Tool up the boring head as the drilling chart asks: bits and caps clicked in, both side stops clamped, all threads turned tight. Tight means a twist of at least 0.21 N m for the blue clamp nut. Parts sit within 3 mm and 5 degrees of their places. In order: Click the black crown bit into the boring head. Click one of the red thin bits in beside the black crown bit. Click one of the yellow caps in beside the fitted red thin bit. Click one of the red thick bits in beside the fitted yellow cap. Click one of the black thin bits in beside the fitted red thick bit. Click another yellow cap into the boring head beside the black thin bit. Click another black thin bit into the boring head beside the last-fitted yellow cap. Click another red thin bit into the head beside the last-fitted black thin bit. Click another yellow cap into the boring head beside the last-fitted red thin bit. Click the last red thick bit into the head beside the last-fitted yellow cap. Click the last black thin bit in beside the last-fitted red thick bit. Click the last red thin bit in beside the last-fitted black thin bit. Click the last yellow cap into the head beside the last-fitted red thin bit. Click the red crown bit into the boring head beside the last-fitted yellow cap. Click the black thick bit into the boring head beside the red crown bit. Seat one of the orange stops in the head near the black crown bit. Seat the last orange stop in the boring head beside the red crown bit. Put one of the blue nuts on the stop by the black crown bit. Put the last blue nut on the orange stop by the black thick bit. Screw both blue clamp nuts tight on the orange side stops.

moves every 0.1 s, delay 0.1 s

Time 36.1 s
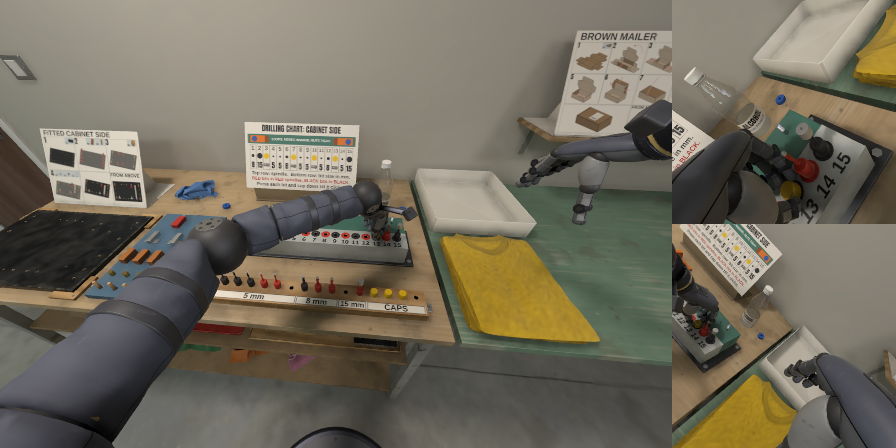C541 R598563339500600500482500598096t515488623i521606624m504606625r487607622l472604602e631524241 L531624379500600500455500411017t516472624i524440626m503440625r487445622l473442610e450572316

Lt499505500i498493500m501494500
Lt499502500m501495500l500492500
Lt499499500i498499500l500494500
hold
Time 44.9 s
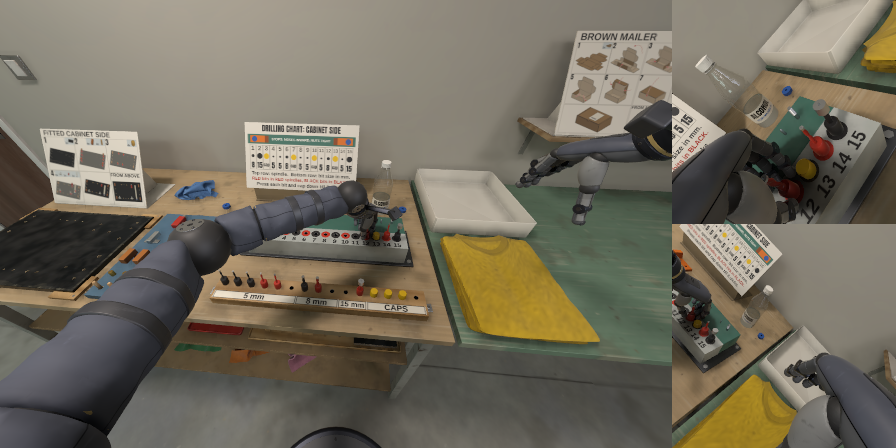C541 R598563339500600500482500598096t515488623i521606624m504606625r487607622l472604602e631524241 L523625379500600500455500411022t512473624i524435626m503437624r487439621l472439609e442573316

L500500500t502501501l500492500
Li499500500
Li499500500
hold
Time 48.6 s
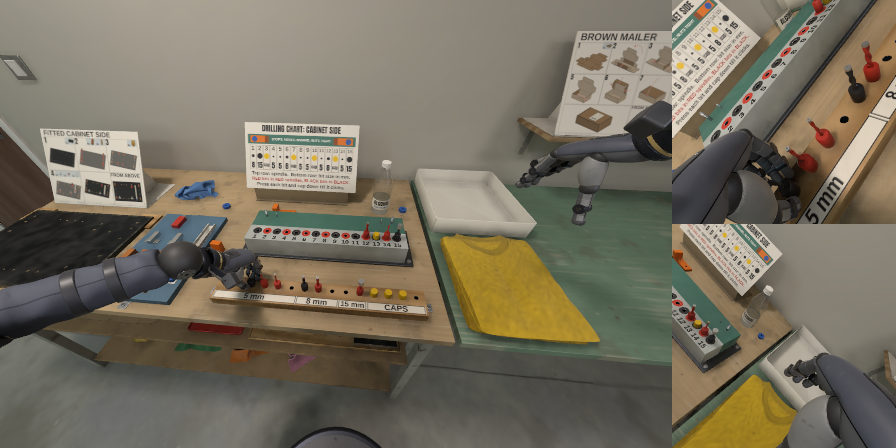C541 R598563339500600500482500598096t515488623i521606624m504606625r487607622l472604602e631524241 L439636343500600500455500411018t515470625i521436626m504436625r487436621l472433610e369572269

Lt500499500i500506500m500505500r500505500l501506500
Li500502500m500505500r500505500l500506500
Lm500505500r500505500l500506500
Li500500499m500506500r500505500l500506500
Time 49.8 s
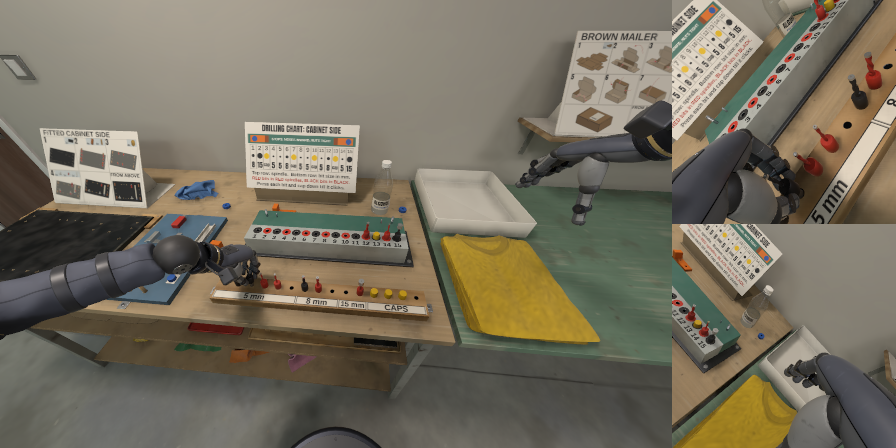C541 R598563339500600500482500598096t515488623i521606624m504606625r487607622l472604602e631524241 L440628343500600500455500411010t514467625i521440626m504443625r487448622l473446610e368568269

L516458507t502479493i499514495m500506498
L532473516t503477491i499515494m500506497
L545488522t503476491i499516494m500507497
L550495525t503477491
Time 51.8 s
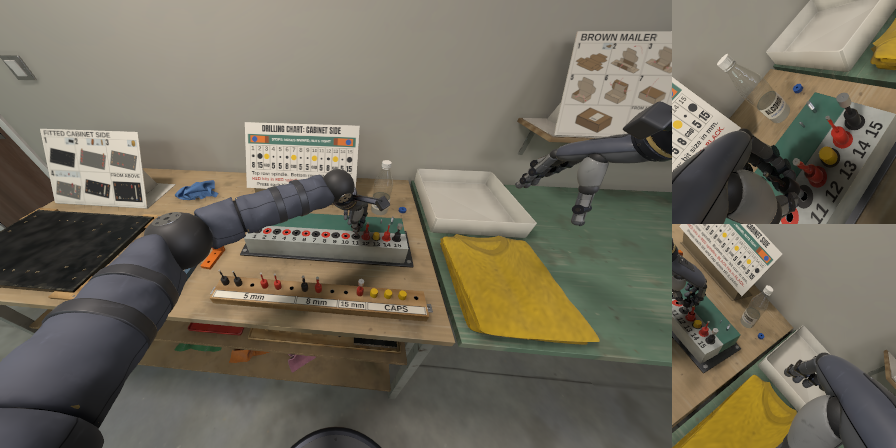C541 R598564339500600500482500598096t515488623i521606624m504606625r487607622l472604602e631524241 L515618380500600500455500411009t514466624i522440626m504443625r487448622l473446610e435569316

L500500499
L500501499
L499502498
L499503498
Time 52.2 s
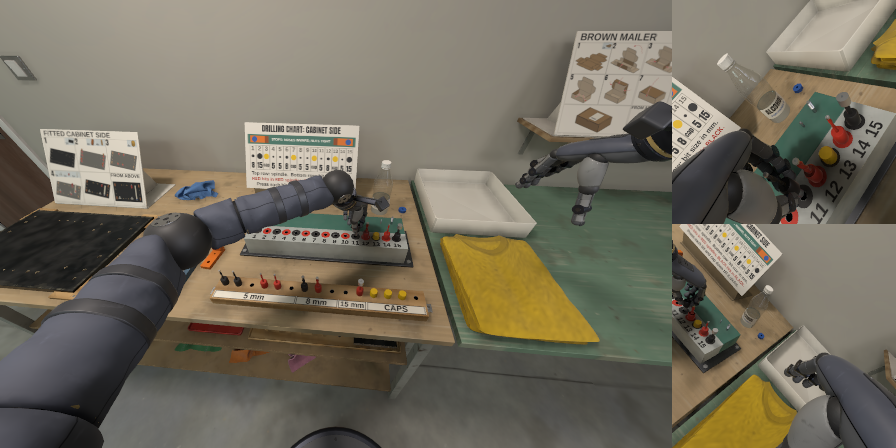C541 R598564339500600500482500598096t515488623i521606624m504606625r487607622l472604602e631524241 L515619380500600500455500411009t515466624i522440626m504443625r487448622l473446610e434570316

L499504499
L500504500
L500505500
L500504500
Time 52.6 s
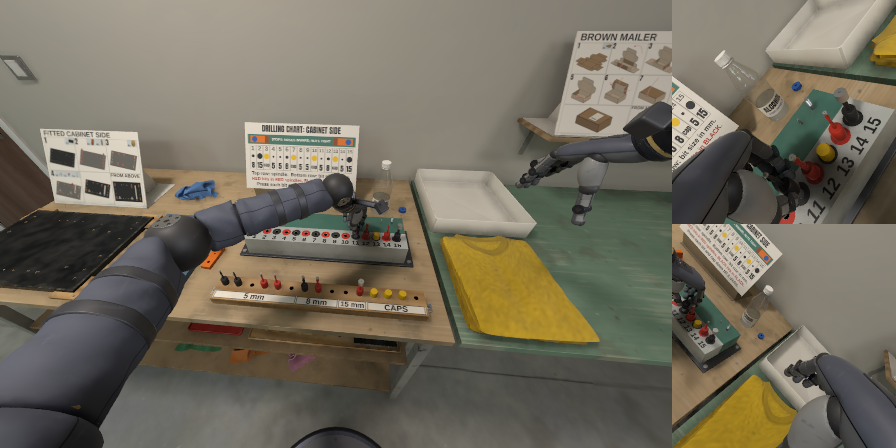C541 R598564339500600500482500598096t515488623i521606624m504606625r487607622l472604602e631524241 L514621379500600500455500411009t515466624i522440626m504443625r487448622l473446610e434571316

hold
L500501499
hold
hold
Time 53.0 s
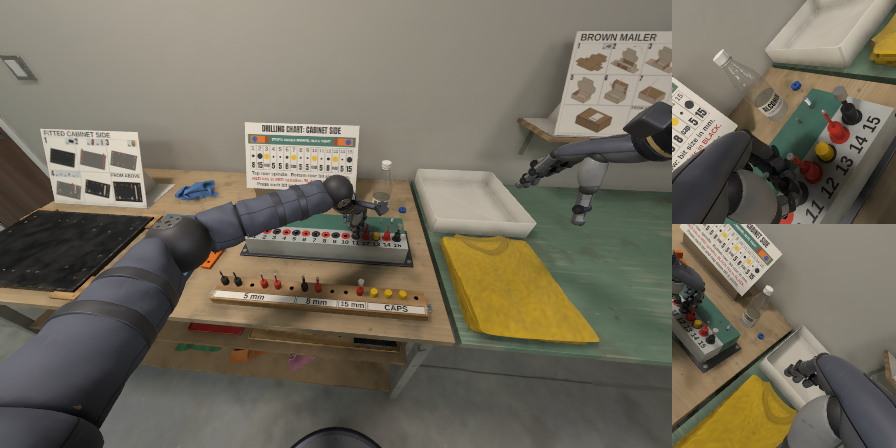C541 R598564339500600500482500598096t515488623i521606624m504606625r487607622l472604602e631524241 L515621379500600500455500411009t515466624i522440626m504443625r487448622l473446610e434571316

L500507500t505471487i498521491m501509495
L500512500t505470487i498522491
L500516499500500500500
L501517500i496522491
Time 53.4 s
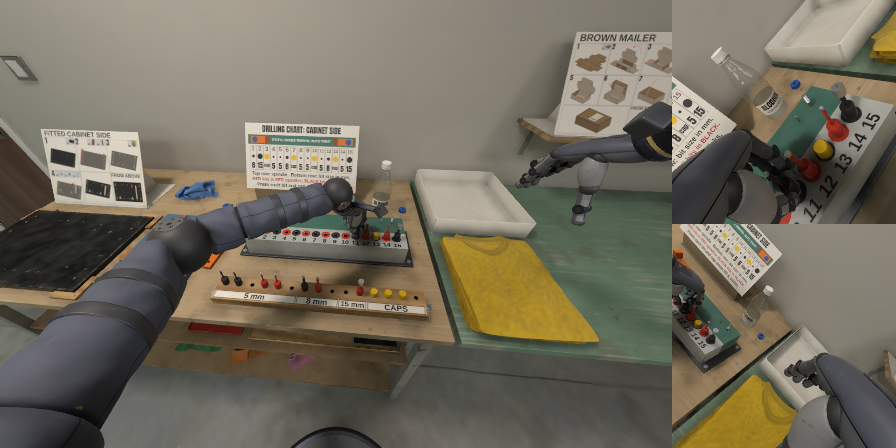C541 R598564339500600500482500598096t515488623i521606624m504606625r487607622l472604602e631525241 L514623380500600501455501411008t514465624i524441626m504443625r487448622l473446610e434573316

L501517500
L501517500t505468485i498520492m501508497
L501513500
hold
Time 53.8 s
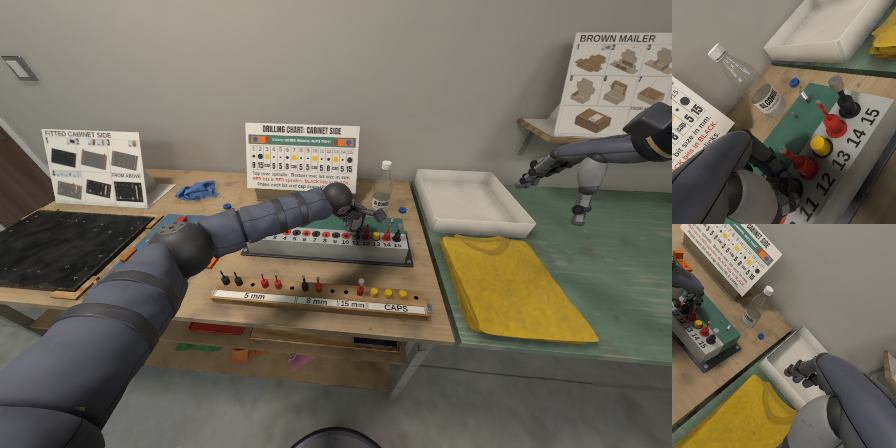C541 R598564339500600500482500598096t515488623i521606624m504606625r487607622l472604602e631525241 L514625380500600501455501411009t516466624i520439626m504445624r487448622l473446610e434574316

L502508500
L503504500
L503501500
L503498500
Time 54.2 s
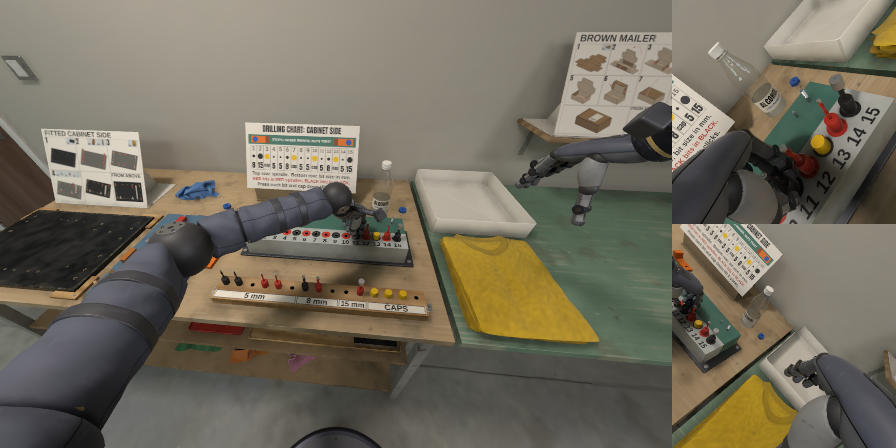C541 R598564339500600500482500598096t515488623i521606624m504606625r487607622l472604602e631525241 L514625380500600501455501411008t516465624i525440626m504444625r487448622l473446610e434574316

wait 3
Lt501484494i497510496m500504498
Lt500501500i500501500m500501500
Lt500501500i500499500m500498500r500498500l500498500
Lt500502500i501497500m500497500r500497500l500497500
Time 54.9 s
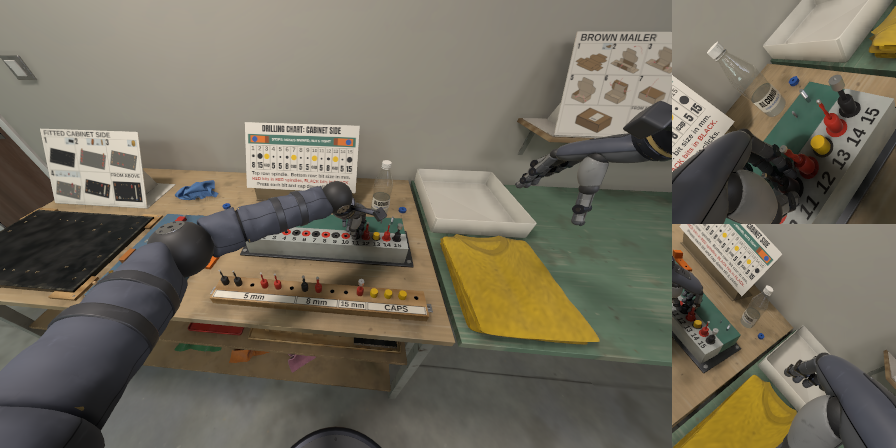C541 R598564339500600500482500598096t515488623i521606624m504606625r487607622l472604602e631524241 L514625379500600500455500411010t515467624i525439627m504443625r487448622l473446610e434574315

Lt500502500i501496500m500496500r500495500l500495500
Lt501506500i500493500m500492500r500488500l500491500
Lt500508500i498494500m500489500l500487500
Lt500506500i497496499m500492500r500490500
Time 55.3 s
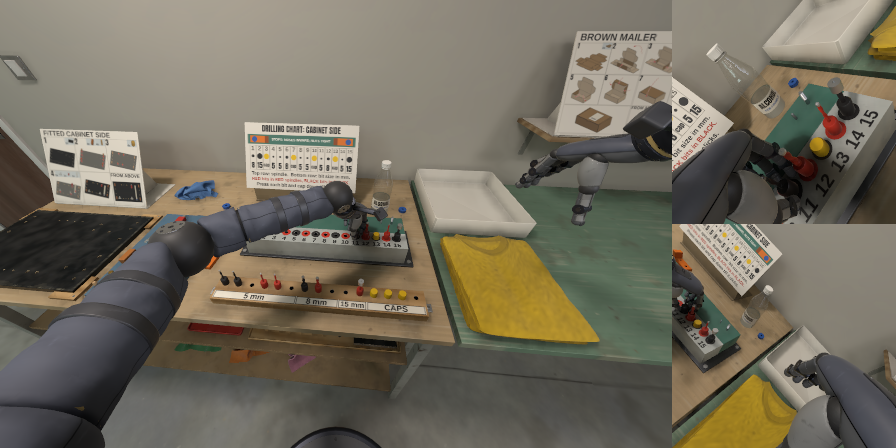C541 R598564339500600500482500598096t515488623i521606624m504606625r487607622l472604602e631524241 L515625379500600500455500411018t515470624i525435626m504438625r487442621l472440610e434574315

Lt500502500i497499499m500497500r500494500l500493500
hold
Lt500499500m500501500
Li499500500
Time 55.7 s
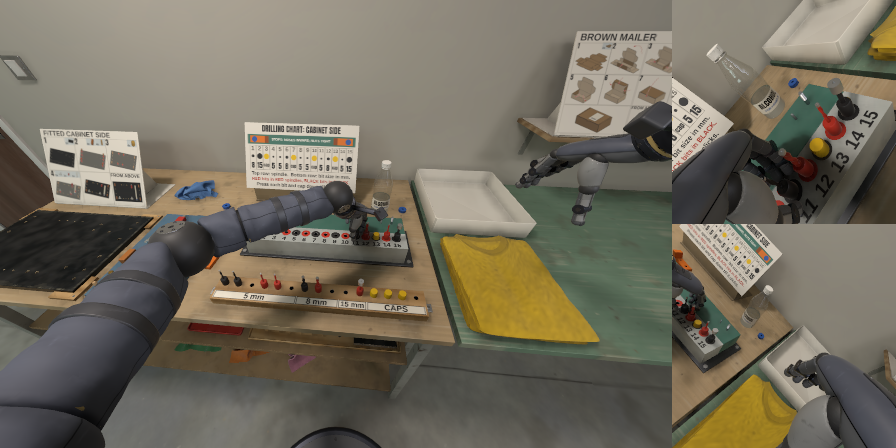C541 R598564339500600500482500598096t515488623i521606624m504606625r487607622l472604602e631524241 L515625379500600500455500411029t515475624i522431625m504431625r487431621l472429610e434574315

L499492500
L499479500e497487502
L502466497e498480503
L505458492e500479503
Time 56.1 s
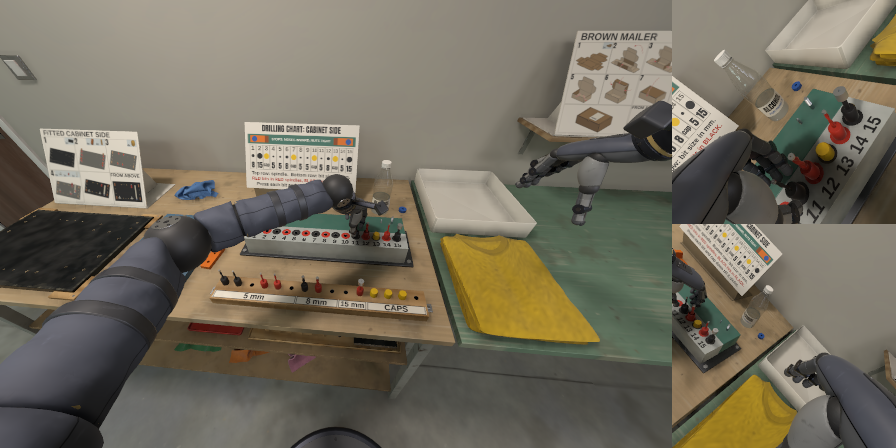C541 R598563339500600500482500598096t515488623i521606624m504606625r487607622l472604602e631524241 L514619379500600500455500411028t515475624i521431625m504432625r487431621l472429610e434571316

L512465482e501481502
L520485468
L527501458
L528508455
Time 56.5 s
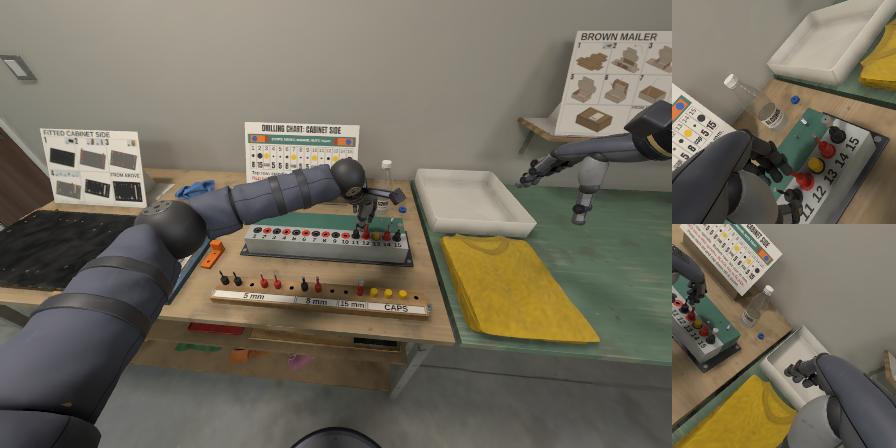C541 R598563339500600500482500598096t515488623i521606624m504606625r487607622l472604602e631524241 L523608367500600500455501411028t515475624i521431625m504432625r487431621l472429610e435564317

L528509456
L528509456
L528509456e521504500
L528509455e523504499
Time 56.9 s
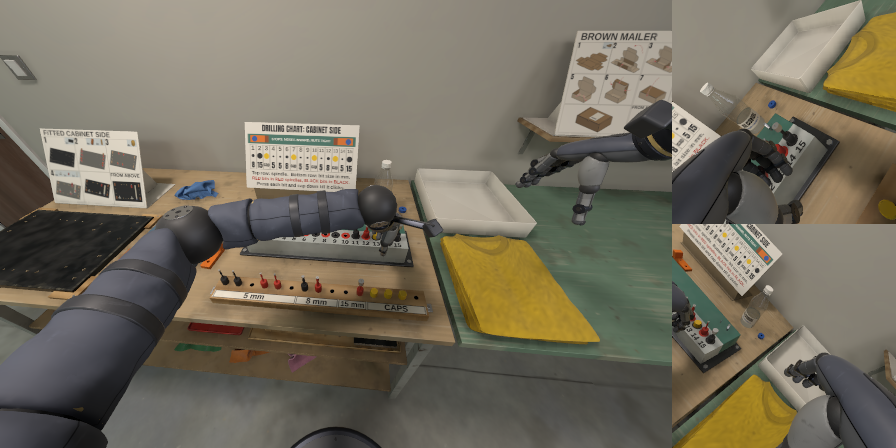C541 R598563339500600500482500598096t515488623i521606624m504606625r487607622l472604602e631524241 L533612350500600501455501411028t515475624i521431625m504432625r487431621l472429610e440567317

L525516460e523508498
L520528468e520515497
L513538479e514520496
L506541491e506526494
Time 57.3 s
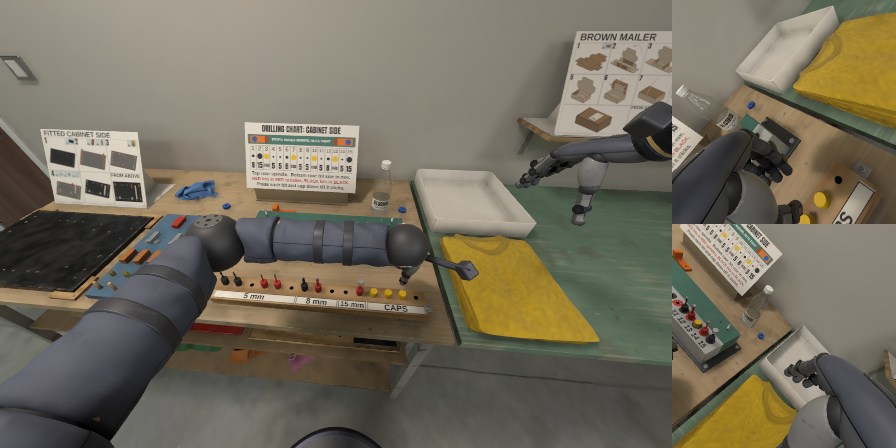C541 R598563339500600500482500598096t515488623i521606624m504606625r487607622l472604602e631524241 L543621335500600500455500411028t515475624i521431625m504432625r487431621l472429610e449570316

L501537498e501531492
L499530500e499529492
L499519500e499517495
L500508500
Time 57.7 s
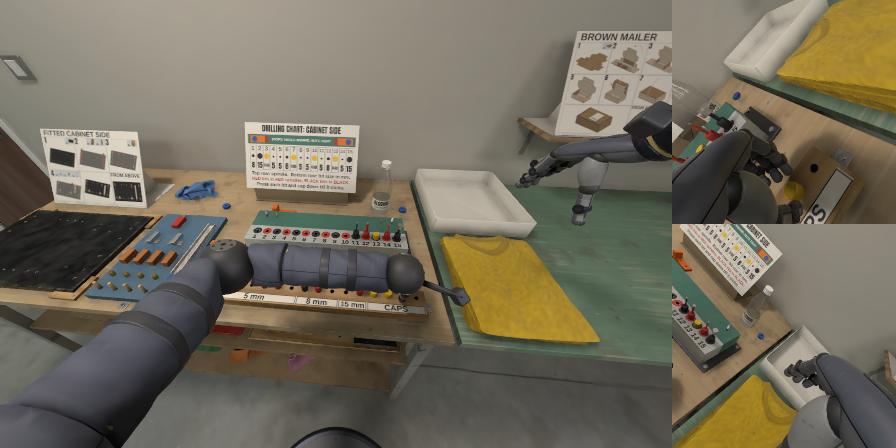C541 R598564339500600500482500598096t515488623i521606624m504606625r487607622l472604602e631524241 L544635334500600500455500411028t515475624i521431625m504432625r487431621l472429610e451582313

hold
hold
L499500500
hold
hold
hold
L499500500
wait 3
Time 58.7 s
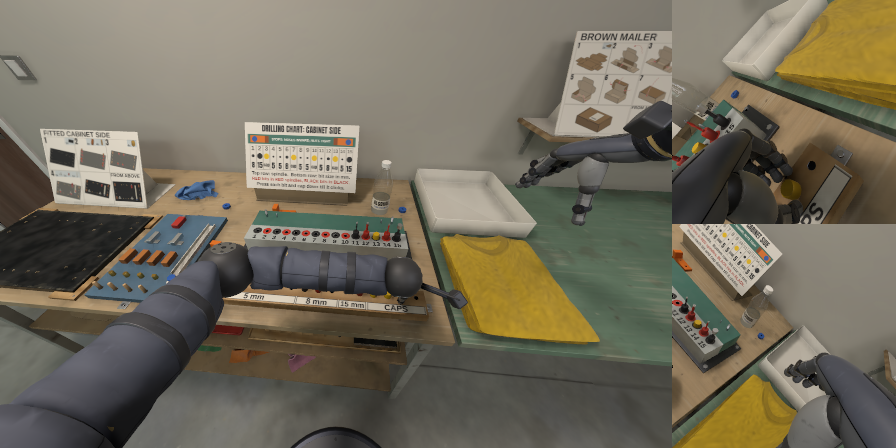C541 R598564339500600500482500598096t515488623i521606624m504606625r487607622l472604602e631524241 L543637334500600500455500411028t515475624i521431625m504432625r487431621l472429610e451584313

Lt500495500i500505500m500505500r500505500l500505500
hold
Lt500495500i500505500m500505500r500505500l500505500
Lt500496500i500506500m500505500r500505500l500506500
Lt499496500i500505500m500505500r500505500l500506500
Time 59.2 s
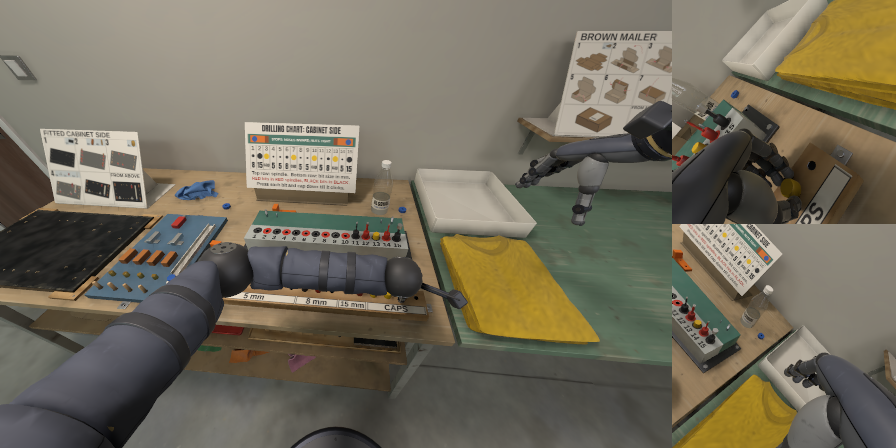C541 R598564339500600500482500598096t515488623i521606624m504606625r487607622l472604602e631524241 L543637334500600500455500411018t516470625i521436626m504437625r487436621l472434610e451584313

Lt500501500i500501500m500505500r500505500l500506500
Lm500505500r500505500l500507499
Lt501493498i500505498m500501499r500505500l500505499
Lt501483495i500509497m500501498
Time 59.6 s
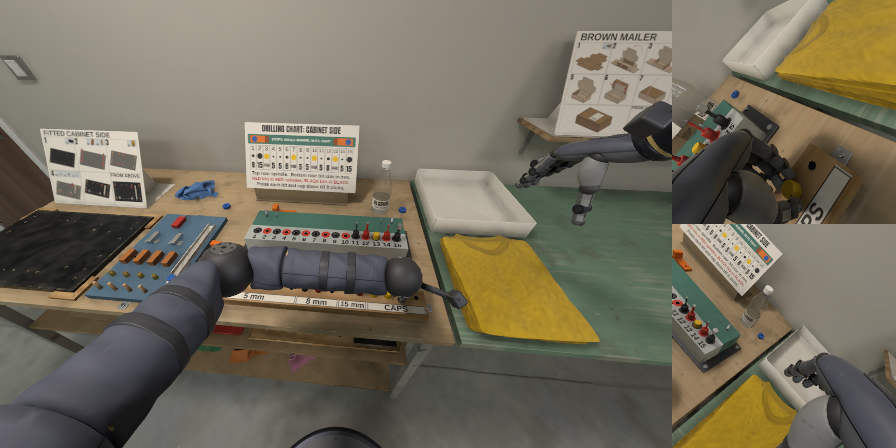C541 R598564339500600500482500598096t515488623i521606624m504606625r487607622l472604602e631524241 L543637334500600500455500411016t515471625i521438626m504442626r487443622l472443609e451584313

Lt501480494i500510497m500502498
L500492500i499510497m500504498
L500477500t502484495i499511497
L500462501i499512496
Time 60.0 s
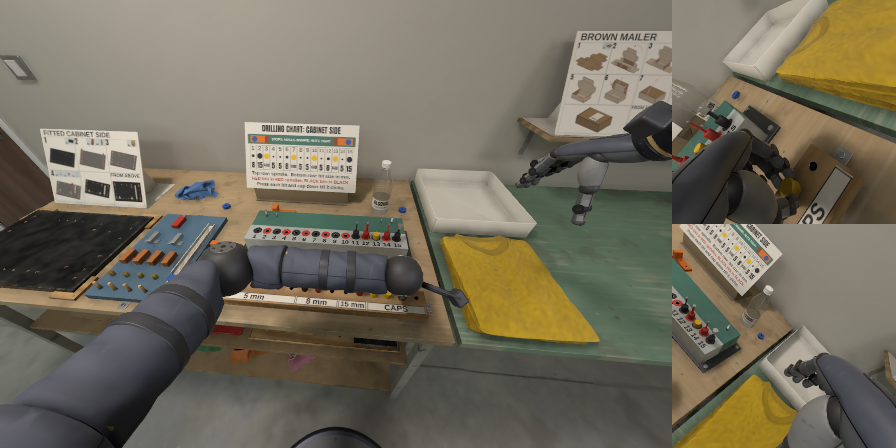C541 R598564339500600500482500598096t515488623i521606624m504606625r487607622l472604602e631524241 L543634334500600500455500411013t515467624i521438626m504440625r487445622l472444609e451583313

L500452500t502484495i499513496m501505498e500474507
L496450505e498472507
L489453513t502483495e491474506
L480466525t502481494i499513496e482482504
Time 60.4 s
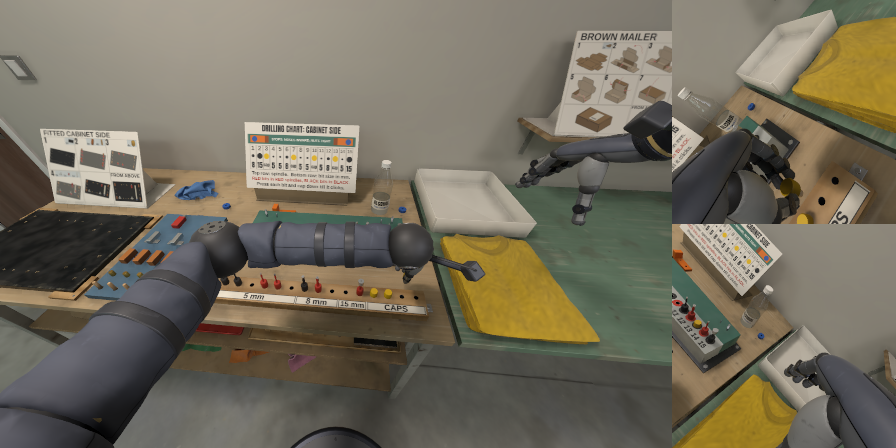C541 R598564339500600500482500598096t515488623i521606624m504606625r487607622l472604602e631524241 L542615335500600500455500411013t515467624i522438626m504441625r487445622l472444609e450574316

L471482536i499514495e475489503
L466494543t503481493m500506498
L465498544
L466497545t503479492i498515494
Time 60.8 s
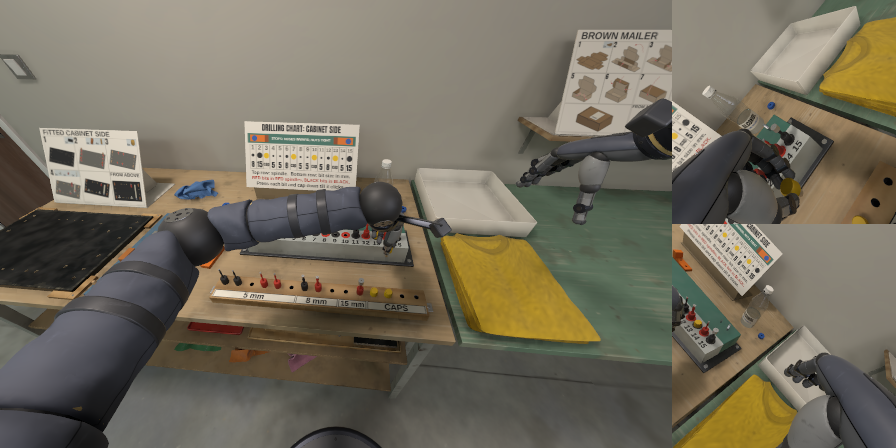C541 R598563339500600500482500598096t515488623i521606624m504606625r487607622l472604602e631524241 L530607351500600500455500411012t515467624i522438626m504441625r487445622l472444609e440568317

L465498544i498516494
L465498544
L465498544e484495498
L470506539
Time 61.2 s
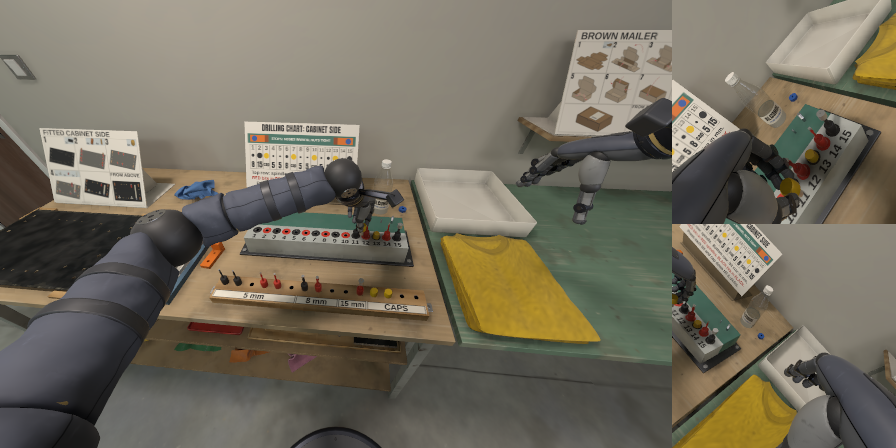C541 R598563339500600500482500598096t515488623i521606624m504606625r487607622l472604602e631524241 L515606370500600500455500411012t515467624i521438626m504441625r487445622l472444609e431568316

L477519529
L486529517
L494528507
L499519501
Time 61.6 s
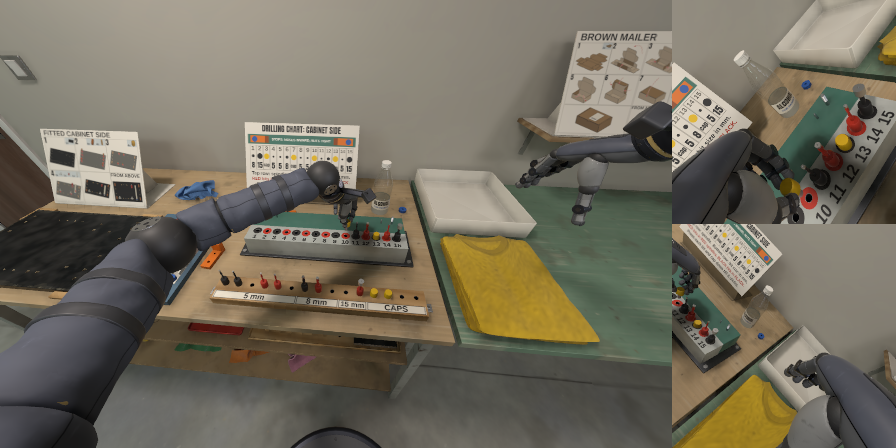C541 R598564339500600500482500598096t515488623i521606624m504606625r487607622l472604602e631524241 L507615381500600500455500411012t515467624i521438626m504441625r487445622l472444609e428571315

L500509499
hold
hold
hold
hold
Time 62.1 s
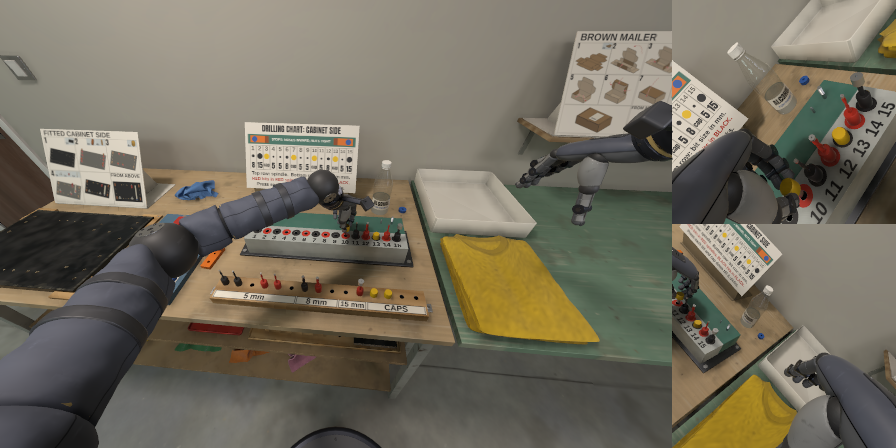C541 R598564339500600500482500598096t515488623i521606624m504606625r487607622l472604602e631524241 L507619381500600500455500411012t515467624i521438626m504441625r487445622l472444609e428574314

L500500499
L500501499
L500503499
L500505500
L500505500
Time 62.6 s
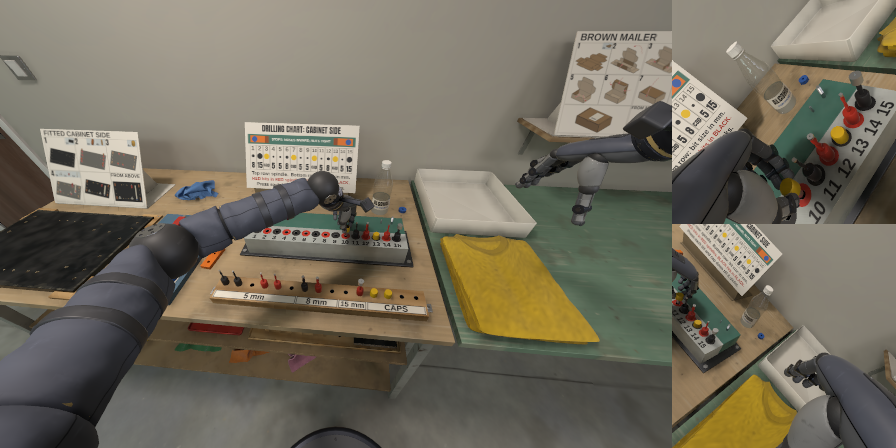C541 R598564339500600500482500598096t515488623i521606624m504606625r487607622l472604602e631524241 L507619380500600500455500411012t515467624i521438626m504441625r487445622l472444609e428574314

L500505500
hold
L500501500
hold
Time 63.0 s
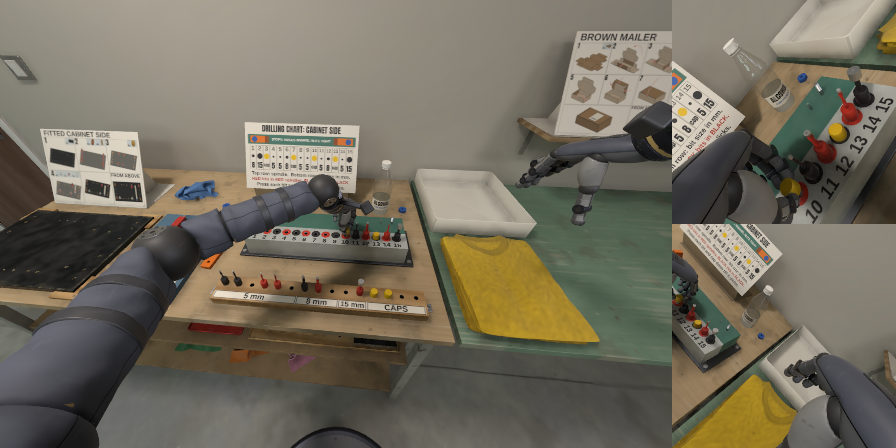C541 R598564339500600500482500598096t515488623i521606624m504606625r487607622l472604602e631524241 L507621380500600500455500411012t515467624i521438626m504441625r487445622l472444609e428575314

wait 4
L501500500
hold
hold
hold
